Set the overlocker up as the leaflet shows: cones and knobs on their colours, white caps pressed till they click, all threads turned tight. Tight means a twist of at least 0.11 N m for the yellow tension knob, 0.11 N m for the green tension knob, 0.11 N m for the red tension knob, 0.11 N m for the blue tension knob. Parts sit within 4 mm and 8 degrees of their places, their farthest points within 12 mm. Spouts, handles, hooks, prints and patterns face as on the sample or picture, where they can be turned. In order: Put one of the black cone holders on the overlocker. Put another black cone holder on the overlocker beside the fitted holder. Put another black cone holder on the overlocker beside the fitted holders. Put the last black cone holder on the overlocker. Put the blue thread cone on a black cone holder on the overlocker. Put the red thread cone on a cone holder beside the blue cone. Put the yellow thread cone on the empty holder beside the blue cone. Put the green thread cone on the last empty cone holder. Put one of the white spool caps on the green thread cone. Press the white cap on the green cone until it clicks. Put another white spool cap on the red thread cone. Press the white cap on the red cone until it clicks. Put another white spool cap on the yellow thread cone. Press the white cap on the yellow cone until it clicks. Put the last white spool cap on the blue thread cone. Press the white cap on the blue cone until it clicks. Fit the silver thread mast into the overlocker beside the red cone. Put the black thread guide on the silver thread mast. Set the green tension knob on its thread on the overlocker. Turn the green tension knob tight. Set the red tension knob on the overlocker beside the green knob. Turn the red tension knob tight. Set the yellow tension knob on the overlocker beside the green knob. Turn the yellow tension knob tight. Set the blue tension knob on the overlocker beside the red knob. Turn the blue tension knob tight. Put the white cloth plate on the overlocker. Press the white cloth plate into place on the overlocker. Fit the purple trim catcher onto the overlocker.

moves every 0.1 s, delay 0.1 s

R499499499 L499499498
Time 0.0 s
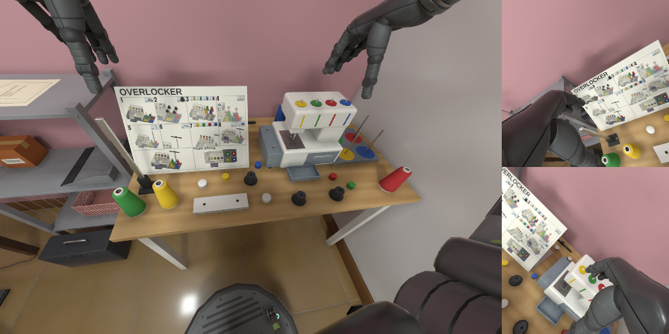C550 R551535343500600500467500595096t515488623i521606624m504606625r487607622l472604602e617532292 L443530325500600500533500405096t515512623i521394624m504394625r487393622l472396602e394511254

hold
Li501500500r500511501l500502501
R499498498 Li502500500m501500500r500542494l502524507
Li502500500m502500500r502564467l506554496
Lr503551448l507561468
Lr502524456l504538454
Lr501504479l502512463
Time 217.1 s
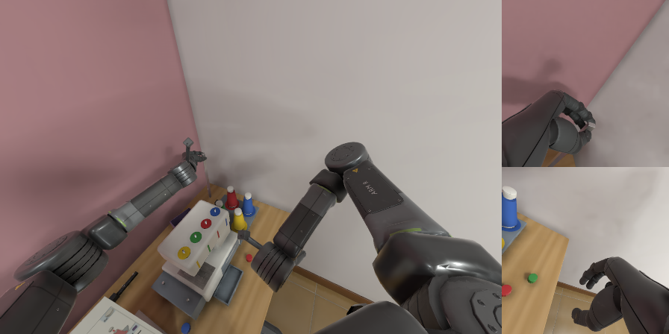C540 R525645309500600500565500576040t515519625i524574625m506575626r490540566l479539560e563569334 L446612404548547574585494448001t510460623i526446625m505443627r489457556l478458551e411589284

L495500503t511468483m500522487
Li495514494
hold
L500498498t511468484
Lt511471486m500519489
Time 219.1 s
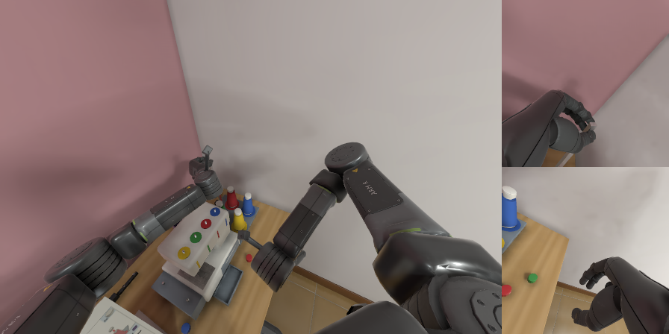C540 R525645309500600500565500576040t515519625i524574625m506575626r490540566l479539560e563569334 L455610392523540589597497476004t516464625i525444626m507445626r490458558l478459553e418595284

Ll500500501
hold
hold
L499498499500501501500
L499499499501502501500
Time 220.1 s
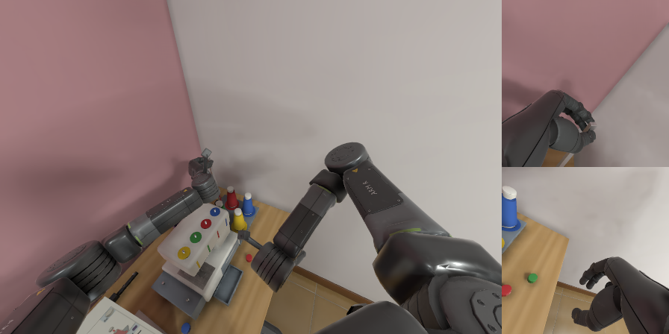C540 R525645309500600500565500576040t515519625i524574625m506575626r490540566l479539560e563569334 L455610392529539587595501468004t516464625i524444626m507445626r490458559l478459553e415596282

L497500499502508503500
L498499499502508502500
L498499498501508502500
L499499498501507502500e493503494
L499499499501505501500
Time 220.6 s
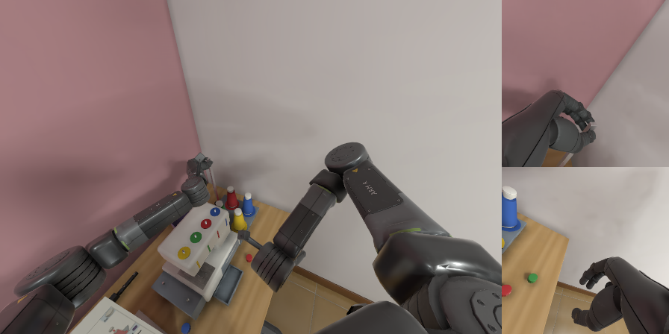C540 R525645309500600500565500576040t515519625i524574625m506575626r490540566l479539560e563569334 L454610391540538583589506455004t516464625i524444626m507445626r490458559l478459553e409595279

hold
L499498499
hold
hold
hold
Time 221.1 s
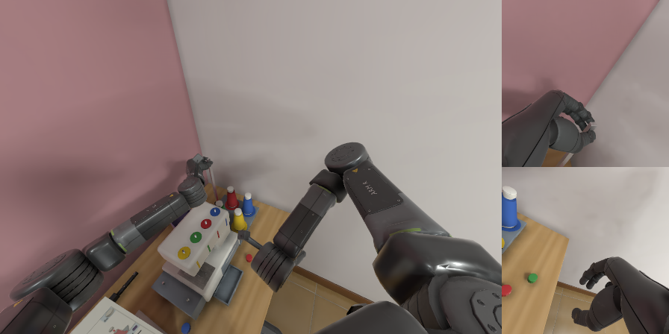C540 R525645309500600500565500576040t515519625i524574625m506575626r490540566l479539560e563569334 L454610392543538582587506452004t516464625i524444626m507445626r490458559l478459553e408596278

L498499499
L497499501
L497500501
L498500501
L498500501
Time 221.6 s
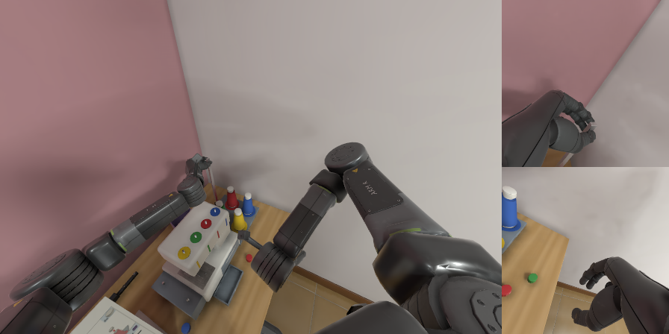C540 R525645309500600500565500576040t515519625i524574625m506575626r490540566l479539560e563569334 L454611392543538582587506452004t516464625i524444626m507445626r490458559l478459553e408596278

L498499500
L499498499
hold
hold
Lt500493498i499504499m499503499r500501501
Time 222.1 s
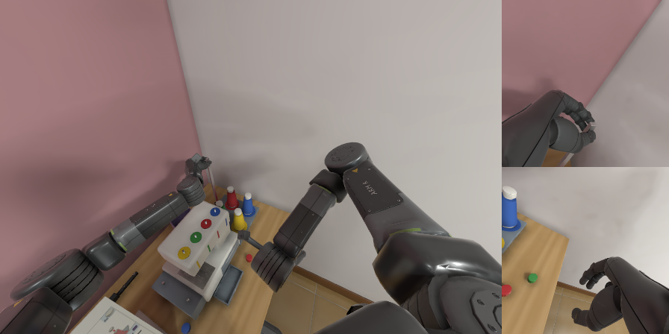C540 R525645309500600500565500576040t515519625i524574625m506575626r490540566l479539560e563569334 L453611393543537582587506452004t516464625i524444626m507445626r490458559l478459553e408596278

L500499499
L501499499
L501500499
hold
L500499499
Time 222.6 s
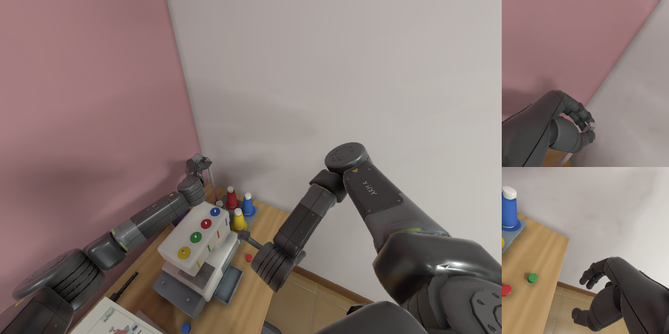C540 R525645309500600500565500576040t515519625i524574625m506575626r490540566l479539560e563569334 L453611393543538582587506452004t515464625i524444626m506445626r490459560l478459554e409596278

hold
hold
L500497498
L501497498500499500500
L502498497500498500500
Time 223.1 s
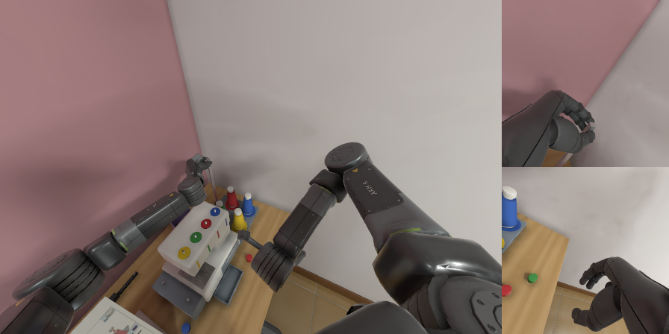C540 R525645309500600500565500576040t515519625i524574625m506575626r490540566l479539560e563569334 L454611393542538583588506452004t515464625i524444626m506445626r490459560l478459554e409596278

L503499497500497500500
L503498496500497500500
L503498497500497500500
hold
L500499498i499505498
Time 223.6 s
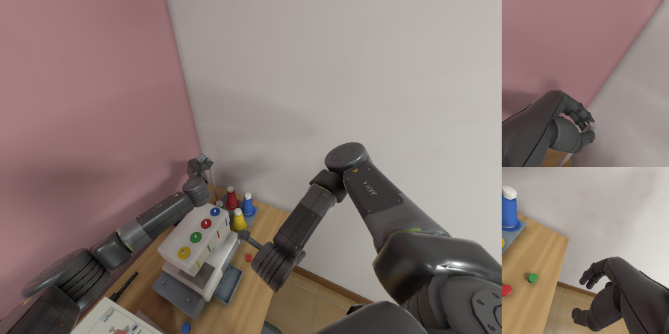C540 R525645309500600500565500576040t515519625i524574625m506575626r490540566l479539560e563569334 L455611392538538584590506456004t515464625i524444626m506445626r490459560l478459554e411597279

hold
hold
hold
hold
L499498498
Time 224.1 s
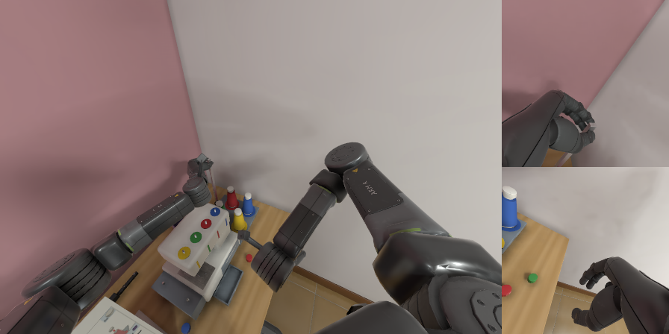C540 R525645309500600500565500576040t515519625i524574625m506575626r490540566l479539560e563569334 L455611392538538584590506456004t515464625i524445626m506445626r490459560l478459554e411597279

L499498497
hold
L499499497500501500500
hold
hold
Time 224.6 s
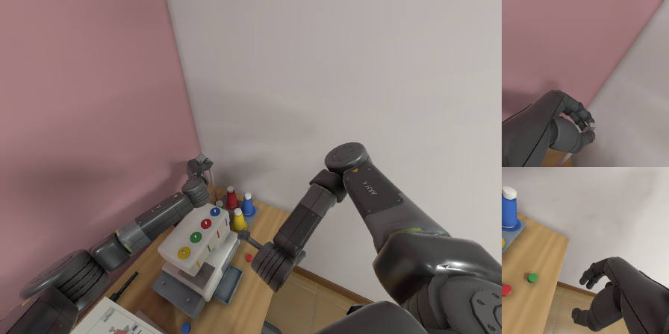C540 R525645309500600500565500576040t515519625i524574625m506575626r490540566l479539560e563569334 L455611391539538584589506456004t515464625i524445626m506445626r490459560l478459554e410598278

hold
L501499498
hold
L502498496500499500500
L502498495
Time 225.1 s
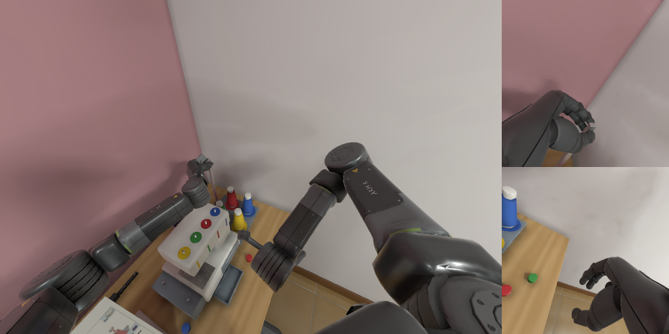C540 R525645309500600500565500576040t515519625i524574625m506575626r490540566l479539560e563569334 L455611391538538584590506456004t515464625i524445626m506445626r490459560l478459554e411598278

L503498496
L502498496500499500500
hold
hold
hold
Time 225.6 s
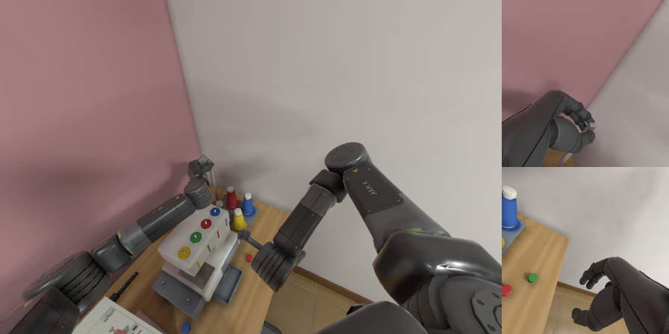C540 R525645309500600500565500576040t515519625i524574625m506575626r490540566l479539560e563569334 L456611389537538584590506457004t515464625i524445626m506445626r490459560l478459554e411598278

L499499499500501500500
L499500500
hold
L499501499
L499502498
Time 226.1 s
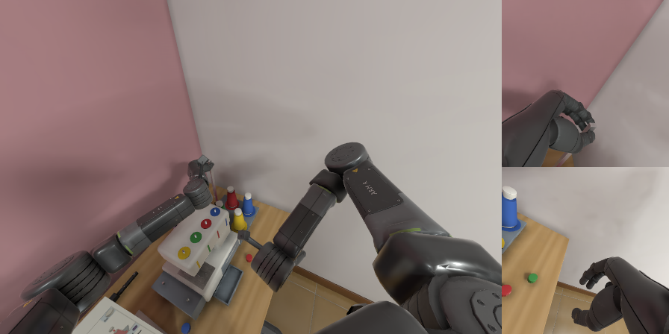C540 R525645309500600500565500576040t515519625i524574625m506575626r490540566l479539560e563569334 L456611390538538584590506456004t515464625i524445626m506445626r490459560l478459554e411598278

L500502498t502493498m500504498
L500501499
hold
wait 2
Lt502487496i498506498m500506497
L499501499t503480492i497510496m500510495r500499499
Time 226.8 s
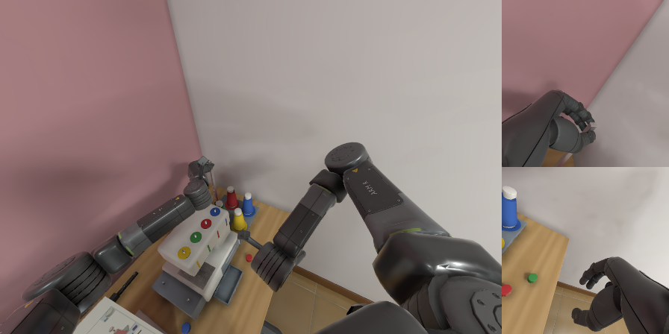C540 R525645309500600500565500576040t515519625i524574625m506575626r490540566l479539560e563569334 L456612390538538584590506456004t516464625i524445626m506445626r490459560l478459554e411599278

L499502500t503475490i497512495m499512494r500499498l501500499
L498503501l500499498
L497504501r500499498
L497506502r500499498
L497507502
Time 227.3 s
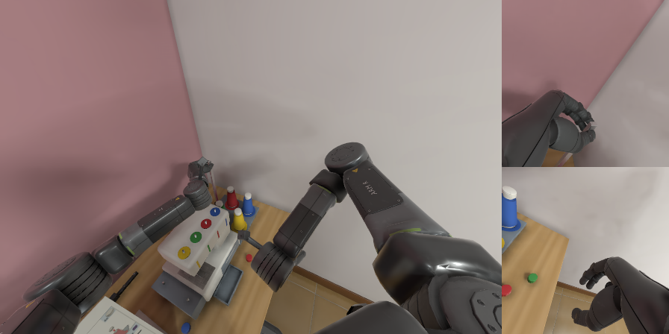C540 R525645309500600500565500576040t515519625i524574625m506575626r490540566l479539560e563569334 L455613391538538584590506456002t517463625i524445626m506445626r490457557l478458552e411599278

L497506501
L498505500
Lt500477491i497513495l501500499
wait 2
L499504499t501468485i496518492m499516491
L499506499t501466482i496519491m499518490
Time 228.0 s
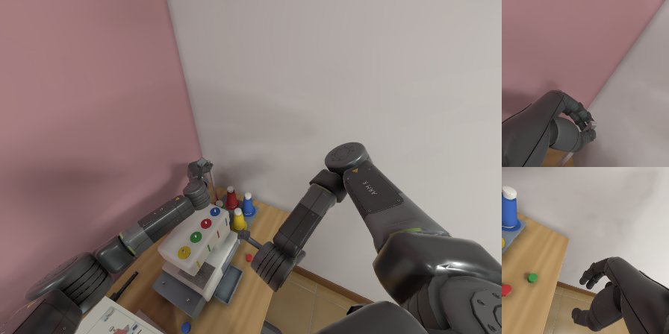C540 R525645309500600500565500576040t515519625i524574625m506575626r490540566l479539560e563569334 L454614392538538584590506456002t518462625i524444626m506445626r490457556l478458551e412600278

L500510499t501465482
L500514499m499518489
L500517499i499520491
L500519499t501466482e503504499
L500520499t500466482m498518490
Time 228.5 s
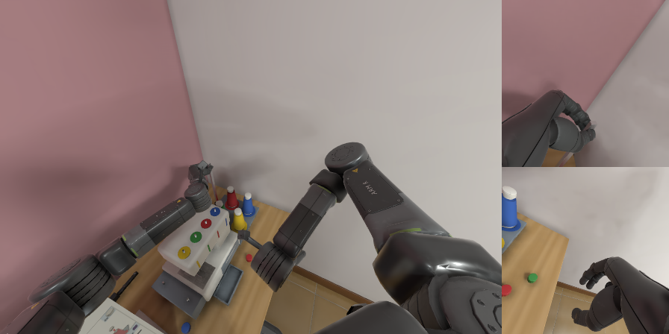C540 R525645310500600500565500576040t515519625i524574625m506575626r490540566l479539560e563569335 L454618392538538584590507456001t518462624i521445626m506446626r490457556l478458551e413601278

L500519499
L500518499
L499516499t496465481i492518491m497516491
L499512499
hold
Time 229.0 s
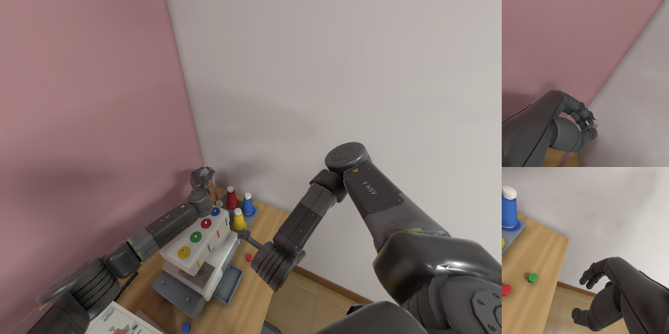C540 R525645310500600500565500576040t515519625i524574625m506575626r490540566l479539560e563569335 L454626392538538584590506456001t520462625i528446625m508446625r490457556l478458551e415603277

Lt495464481i490517492m497514492
hold
Lm498516491
L499507499i490518491m503519488
L499509499
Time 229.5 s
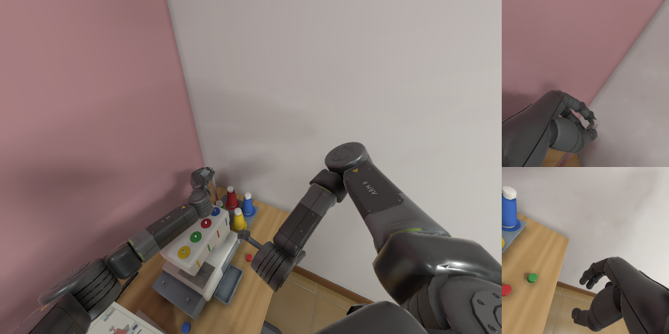C540 R525645310500600500565500576040t515519625i524574625m506575626r490540566l479539560e563569335 L454626393538538584590506456001t520463625i529446625m505447625r490457556l478458551e415604277

L499509499i490519491m498515492
L499510498
L499510499499500500500t494464481m497513493
Lm496512494
Lm497514493
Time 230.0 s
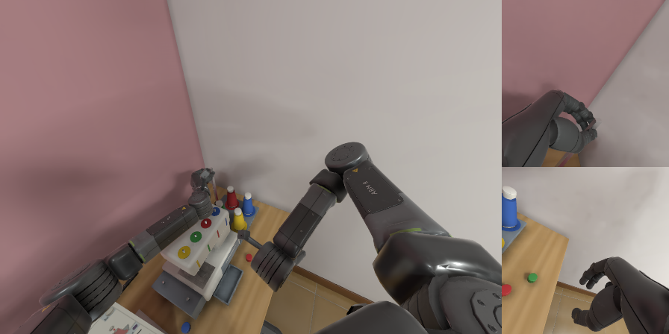C540 R525645310500600500565500576040t515519625i524574625m506575626r490540566l479539560e563569335 L454627393539537585590507456001t520463625i527446625m508446625r490457556l478458551e416604277

Lm501518489
L499508499t496473488i494515493m501515492
L499504499499500500500t498490497i497505498m502505497
L500498499500500500500t500501500i500499500m499499500
L500489499t500501500i500499500m499498500e496495502
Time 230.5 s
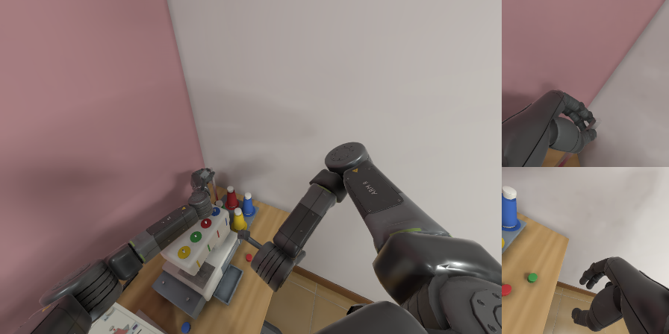C540 R525645310500600500565500576040t515519625i524574625m506575626r490540566l479539560e563569335 L454627393539537585590506456002t519463625i526445626m505446626r490457556l478458551e415604277

L500481499t500501500i501498500m500498500e493491503
L499475498t501501500i501498500m500498500e492490503
L497478494t500504500i500494500m500495500r500501501l500501501
L490490487497501500500t498510499i499490500m501489500r500500503
L482505479494501501500t497512500i498487500m501486500r500501504l500501504
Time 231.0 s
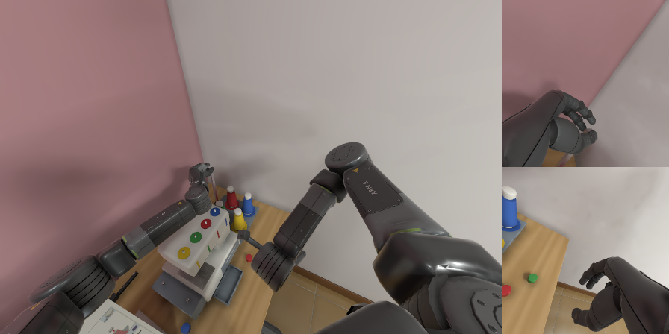C540 R525645309500600500565500576040t515519625i524574625m506575626r490540566l479539560e563569334 L454618391539537584590506456012t519467625i527440626m504441626r490458557l478459551e410601276

L475515471492501501500m502490500r500501503l500501503e470500480
L471519465491502501500t498504500i498495500r500503504l501501506e466498475
L469520463490502501500r500502504e466497472
L470519463490502501500l500500503e469495472
L470520463489502502500r500500502l500500502e470493472
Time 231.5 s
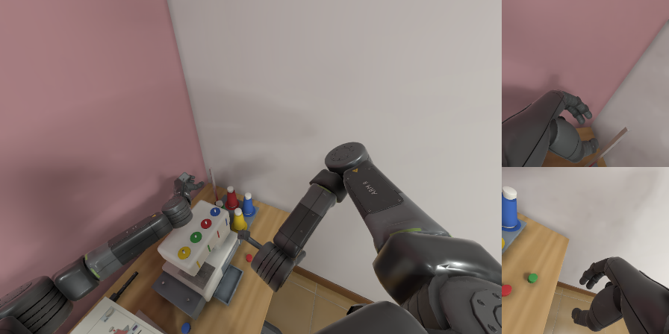C540 R525645309500600500565500576040t515519625i524574625m506575626r490540566l479539560e563569334 L440628374540551576588500453033t516477625i524429626m506429626r490460563l479461558e393600262

L469520463489502502500r500500502e472492471
L469520463489501501500e474490471
L470520464490501501500r500500502e476488471
L471519465490502501500
L470520464489502502500
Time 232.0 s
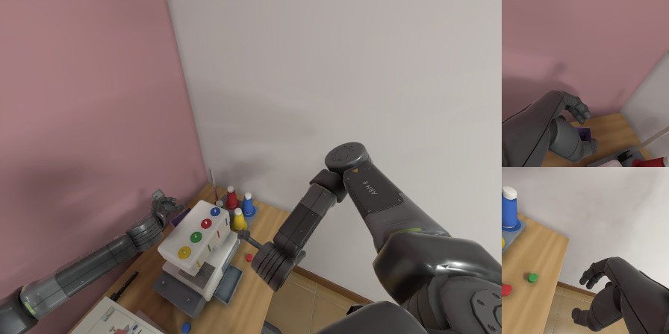C540 R525645309500600500565500576040t515519625i524574625m506575626r490540566l479539560e563569334 L424639356540565565587494452033t516477625i524429626m506429626r490460566l478461559e382596250

L470521464489502502500
L471521465490502501500
L471521465490501501500e486485476
L471521464490501502500e487484477
L471521464490502502500e489485477
